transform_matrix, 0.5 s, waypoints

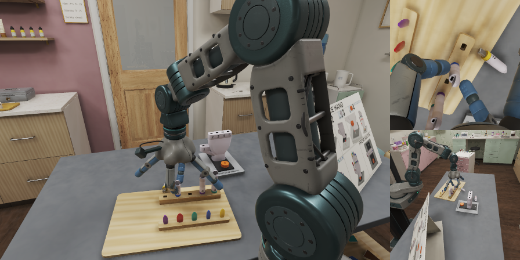R 517 216 929, 0 0 -100, 87 -49 0, 27, tips 0 -23 157, 124 0 138, 0 23 158, -124 0 138. Base. Camera 35 297 1322, 88 -25 -41, -27 -96 0
matrix: 0.490 0.872 -0.001 0.517 0.872 -0.490 -0.001 0.216 -0.001 -0.001 -1.000 0.929; gripper: 0.027; thumb: 0.000 -0.023 0.157; index: 0.124 0.000 0.138; middle: 0.000 0.023 0.158; ring: -0.124 0.000 0.138
base: 0.000 0.000 0.000

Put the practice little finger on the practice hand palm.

matrix: 0.490 0.872 0.000 0.517 0.872 -0.490 -0.001 0.215 -0.001 0.000 -1.000 0.930; gripper: 0.000; thumb: 0.000 -0.014 0.157; index: 0.123 0.000 0.139; middle: 0.000 0.015 0.158
